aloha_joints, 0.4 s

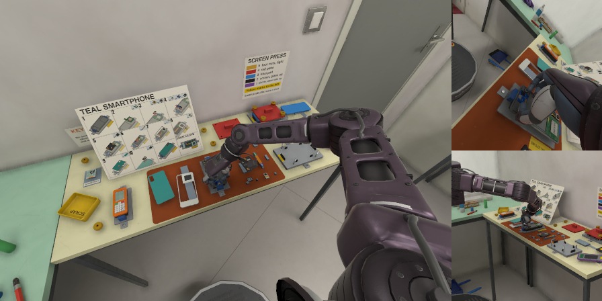R joints 78 47 -107 90 118 -43 -67, 463 -120 25, 0 0 -100, -1 100 0, 16, tips 14 20 91, 14 59 91, 5 36 62, -8 34 55, -18 33 50. Torso joints 614. Base. Head -20 49. Camera 124 -30 582, 62 -23 -75, -34 -94 0
[1.368, 0.813, -1.869, 1.579, 2.066, -0.747, -1.163, 0.19, 0.014, 0.020, 0.091, 0.014, 0.059, 0.091, 0.005, 0.036, 0.062, -0.008, 0.034, 0.055, -0.018, 0.033, 0.050, 0.614, 0.000, 0.000, 0.000, -0.352, 0.849]

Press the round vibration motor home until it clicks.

[1.345, 0.793, -1.890, 1.540, 2.092, -0.723, -1.210, 0.20, 0.013, 0.019, 0.091, 0.014, 0.060, 0.092, 0.005, 0.036, 0.062, -0.008, 0.034, 0.055, -0.018, 0.033, 0.050, 0.613, 0.000, 0.000, 0.000, -0.352, 0.849]
